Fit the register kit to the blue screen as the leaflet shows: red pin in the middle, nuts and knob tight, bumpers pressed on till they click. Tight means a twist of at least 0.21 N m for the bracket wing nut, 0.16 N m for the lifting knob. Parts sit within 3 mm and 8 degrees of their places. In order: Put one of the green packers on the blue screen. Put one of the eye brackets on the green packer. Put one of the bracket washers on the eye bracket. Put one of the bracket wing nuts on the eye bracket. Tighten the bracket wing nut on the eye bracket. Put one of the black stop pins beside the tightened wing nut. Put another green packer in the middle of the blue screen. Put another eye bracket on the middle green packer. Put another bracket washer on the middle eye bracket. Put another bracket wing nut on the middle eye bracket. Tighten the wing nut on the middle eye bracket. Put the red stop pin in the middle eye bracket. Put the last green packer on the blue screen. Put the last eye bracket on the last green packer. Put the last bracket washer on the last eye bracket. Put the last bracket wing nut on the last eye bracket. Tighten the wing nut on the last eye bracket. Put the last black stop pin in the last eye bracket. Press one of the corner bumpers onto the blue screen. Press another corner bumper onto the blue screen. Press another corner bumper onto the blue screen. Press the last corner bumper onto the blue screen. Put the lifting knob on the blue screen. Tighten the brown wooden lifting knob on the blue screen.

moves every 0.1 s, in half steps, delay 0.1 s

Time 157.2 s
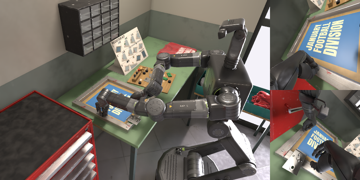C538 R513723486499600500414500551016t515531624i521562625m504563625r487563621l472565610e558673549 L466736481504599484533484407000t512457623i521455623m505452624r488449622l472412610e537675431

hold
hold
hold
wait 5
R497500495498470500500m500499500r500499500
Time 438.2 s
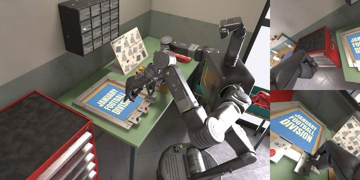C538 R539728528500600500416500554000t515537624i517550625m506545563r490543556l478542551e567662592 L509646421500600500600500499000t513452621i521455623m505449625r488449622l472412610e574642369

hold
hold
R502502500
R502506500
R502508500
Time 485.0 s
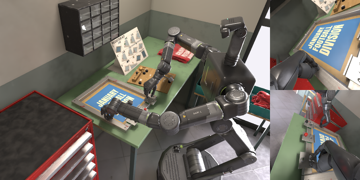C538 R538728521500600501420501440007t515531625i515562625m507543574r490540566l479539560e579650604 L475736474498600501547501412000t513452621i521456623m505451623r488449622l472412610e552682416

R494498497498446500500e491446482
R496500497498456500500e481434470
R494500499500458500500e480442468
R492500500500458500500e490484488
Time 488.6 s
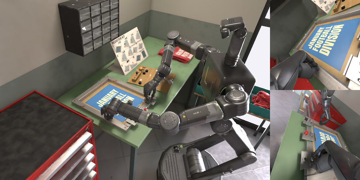C538 R538732521500600500409500458007t515531624i516563626m507543574r490540566l479539560e580657604 L475736474498600501547501412000t513452621i521456623m505451623r488449622l472412610e552682416

R494502499500594500500e442534444
R496500501502594500500i499499499
R496500501502594500500t500501500
R498500500502596498500i499500500e442532421
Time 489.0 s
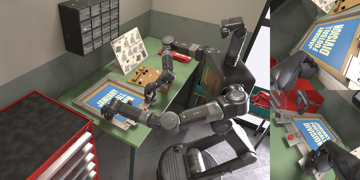C538 R538732521500600499402500518007t515530624i515562625m507543574r490540566l479539560e570663595 L475736474498600501547501412000t513452621i521456623m505451623r488449622l472412610e552682416

R498502500502596498500i499500500e448524423
R498500500502594498500t500501500e448496421
R498500502502572500500i499500500e461482437
R498500502502538500500
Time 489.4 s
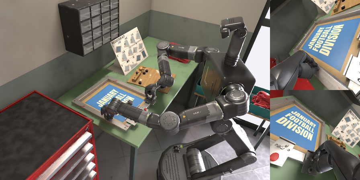C538 R538732521500600499431500572007t515531624i515562625m507543574r490540566l479539560e560667581 L475736474498600501547501412000t513452621i521456623m505451623r488449622l472412610e552682416

R498500502
hold
Ri499501500
R498500500500496498500
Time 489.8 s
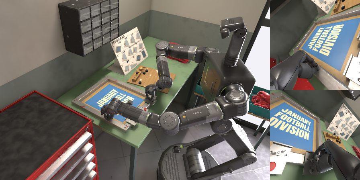C538 R538732521500600500438500579007t515531625i515562625m507543574r490540566l479539560e557665576 L475736474498600501547501411000t513452621i521456623m505451623r488449622l472412610e552682416

R498494500500484498500
R498488500500466500500i499501500
R496484501500444500500e519466540
R496484499500424500500e529458552
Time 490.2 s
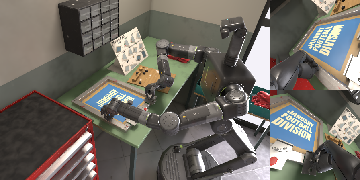C538 R538730521500600500427500569007t515531624i515563625m507543574r490540566l479539560e558664578 L475736474498600501547501411000t513452621i521456623m505451623r488449622l472412610e552682416

R496484499500412500500i500499500e542456569
R498488500498406500500i500499500e556464578
R498494500498402500500e567470584
R498498500498402500500
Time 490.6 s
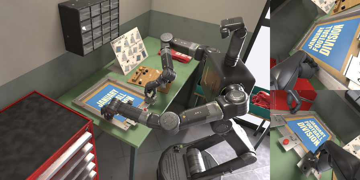C538 R538728521500600500402500518007t515531624i515562625m507543574r490540566l479539560e565656590 L475736474498600501547501412000t513452621i521456623m505451623r488449622l472412610e552682416

R498500500500402500500i500501500
R496500499500402500500e559470552
R496500499498402498500
R496500499498408498500e522446512
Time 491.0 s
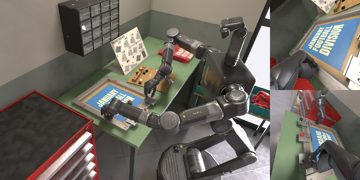C538 R538728521500600501411501454007t515531624i515563625m507543574r490540566l479539560e577651602 L475736474498600501547501412000t513452621i521456623m505451623r488449622l472412610e552682416

R494498499498428500500
R494498499498448502500
R496500499498458500500e487444475
R496502499498460498500e481446470
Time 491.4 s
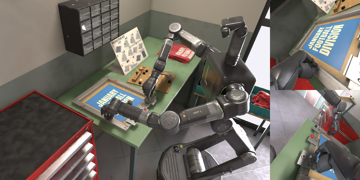C538 R538728521500600500440500420007t515531624i515563625m507543574r490540566l479539560e580642603 L475736474498600501547501412000t513452621i521456623m505451623r488449622l472412610e552682416

R492500500500460500500
R492498498500460500500e499518504
R496502497500456500500e508558524
R500502498500452498500e511580527
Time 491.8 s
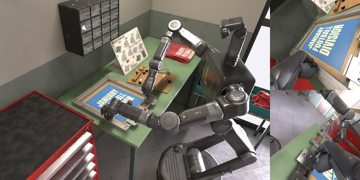C538 R537728521500600500464500407007t515531624i515563625m507543574r490540566l479539560e577636599 L475736474498600501547501412000t513452621i521456623m505451623r488449622l472412610e552682416

R498498500500448500500
R498500500500432500500
R496500499500416500500
R496502497500404500500
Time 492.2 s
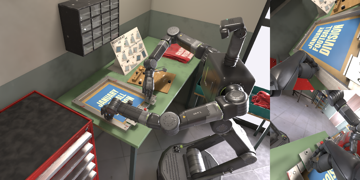C538 R538728521500600500502500400007t515531624i515563625m507543574r490540566l479539560e577649602 L475736474498600501547501412000t513452621i521456623m505451623r488449622l472412610e552683416

R496500497500402500500e445524447
R498500498500402498500
R496502497500406498500
R498512500500420498500e454510442
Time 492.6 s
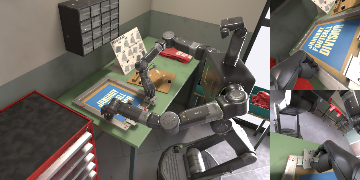C538 R538727521500600500561500421007t515531624i515563625m507543574r490540566l479539560e568654594 L475736474498600501547501412000t513452621i521456623m505451623r488449622l472412610e552682416

R496518499500442500500
R498522502502476500500
R498522500502508500500
R496514501502548500500
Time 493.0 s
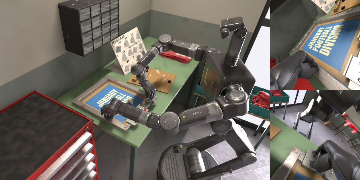C538 R538731521500600500583500444007t515531624i515563625m507543574r490540566l479539560e562657585 L475736474498600501547501411000t513452621i521456623m505451623r488449622l472412610e552682416

R498506500500576500500e537496550
R498502500500592500500
R498500500500592500500
R498500500500594500500t501500500e551478553
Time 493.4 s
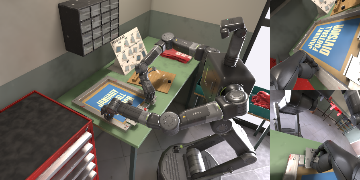C538 R538732521500600501548501412007t514531624i515563625m507543574r490540566l479539560e568657593 L475736474498600501547501412000t513452621i521456623m505451623r488449622l472412610e552682416

R498500500498594500500
R496498499498586502500t502500500i500499500
R496500499500578502500
R496500499500568500500e508442502
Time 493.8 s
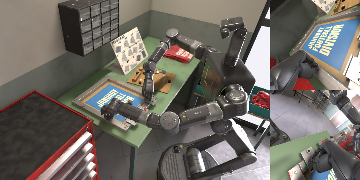C538 R538732521500600500490500400008t515531625i516564626m507543574r490540566l479539560e576652602 L475736474498600501547501412000t513452621i521456623m505451623r488449622l472412610e552682416

R496500497500560500500e505456497 Le506514503
R498500498500554498500t500501500
R498500498500554498500i499498500
R498500500500558498500t500501500
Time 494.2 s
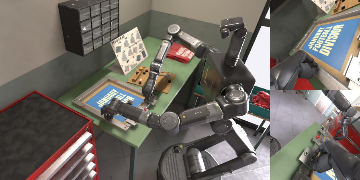C538 R538732521500600501453501412008t515530625i516563626m507543574r490540566l479539560e578644602 L475736474498600501547501412000t513452621i521456623m505451623r488449622l472412610e552682416

R496500499500568500500i499498499
R494500501500576502500
R494500501500586502500
R494500499500592502500i500498499e472544478
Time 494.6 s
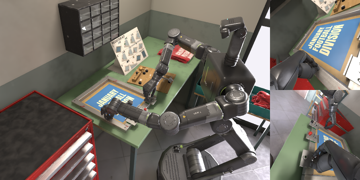C538 R538732521501600500419501441008t515531625i515563625m507543574r490540566l479539560e580653605 L475736474498600501547501412000t513452621i521456623m505451623r488449622l472412610e552682416

R494500499500594500500i500498499
R494500499500596500500
R496500499500596500500e437530435
R498500500502594500500
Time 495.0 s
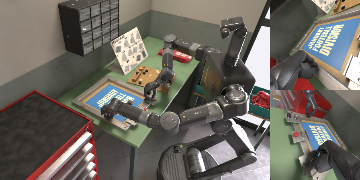C538 R538732521500600499400500499007t515531625i515562625m507543574r490540566l479539560e574661599 L475736474498600501547501412000t513452621i521456623m505451623r488449622l472412610e552682416

R496500501502594500500i499499500
R498502502502594498500e449534425
R498500500502594498500e448504421
R498500500502582498500i499500500e454482430
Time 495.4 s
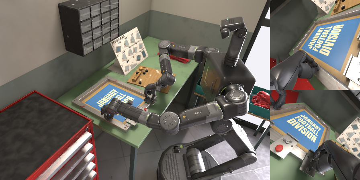C538 R538732521500600499418500557007t515531625i515561625m507543574r490540566l479539560e563668586 L475736474498600501547501412000t513452621i521456623m505451623r488449622l472412610e552682416

R498500500502548500500i499500501
hold
R498500502i499500500
R498500502500500498500
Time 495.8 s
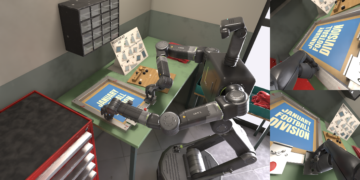C538 R538732521499600500438499579007t515531625i515562626m507543574r490540566l479539560e557666576 L475736474498600501547501411000t513452621i521456623m505451623r488449622l472412610e552682416

hold
Ri499501500
hold
R498496500500488500500t501501499
R498490500500472500500i499501500
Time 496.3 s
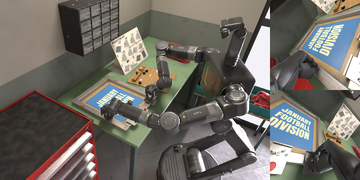C538 R538732521500600500438500578007t515531625i515562626m507543574r490540566l479539560e557666576 L475736474498600501547501412000t513452621i521456623m505451623r488449622l472412610e552682416

R496484501500448500500i499501500e516466534
R496484499500430500500e525458550
R496484501500416500500t500499501i500500499e538456565
R498488500500406498500i500500499e552462579
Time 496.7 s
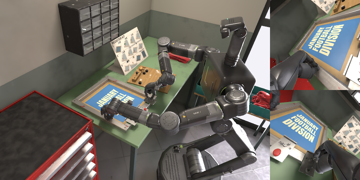C538 R538729521500600500414500551006t516532624i515563626m507543574r490540566l479539560e560660582 L475736474498600501547501411000t513452621i521456623m505451623r488449622l472412610e552682416

R498492500498402498500i500501500e564468582
R498496500498402500500i500500501e569472576
R498498500498404500500
R498500500498404500500
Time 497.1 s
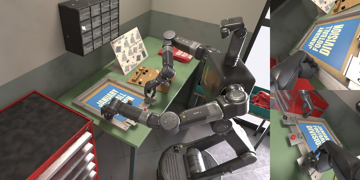C538 R538728521500600500401500490008t515531625i515563626m507543574r490540566l479539560e571654596 L475736474498600501547501412000t513452621i521456623m505451623r488449622l472412610e552682416

R496502499498404500500e549464540
R496500499498404500500
R494498499498420500500
R494498499498440500500
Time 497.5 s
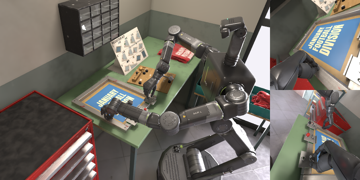C538 R538728521500600501426501433007t515531625i515562626m507543574r490540566l479539560e580647604 L475736474498600501547501412000t513452621i521456623m505451623r488449622l472412610e552682416

R494500499498456500500
R496500499500460500500
R494500499500462500500
R494500499502460500500e491500492
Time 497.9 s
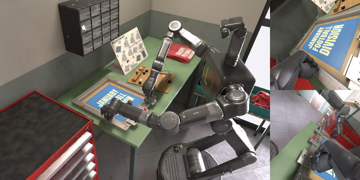C538 R538728521500600500450500413007t515531625i515562626m507543574r490540566l479539560e578638601 L475736474498600501547501412000t513452621i521456623m505451623r488449622l472412610e552682416

R494502499500458500500
R498502500500454498500e509572528
R498500500500452500500e505574517
R498500500500440500500
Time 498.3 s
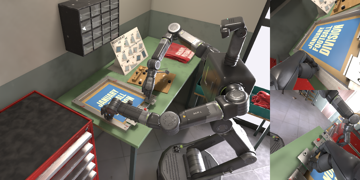C538 R538728521500600501476501403007t515531625i515562626m507543574r490540566l479539560e578642601 L475736474498600501547501412000t513452621i521456623m505451623r488449622l472412610e552682416

R496498499500422500500
R498502498500408498500
R498502498500402498500e450528454
R496502497498402500500
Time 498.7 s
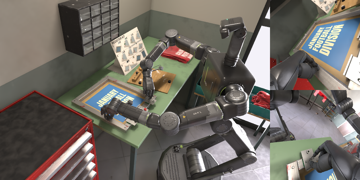C538 R538728521500600501527501404007t515531625i515562626m507543574r490540566l479539560e574653600 L475736474498600501547501412000t513452621i521456623m505451623r488449622l472412610e552683416

R496500497500402500500e443508436
R496506497500416500500
R496512499502432500500
R496520499
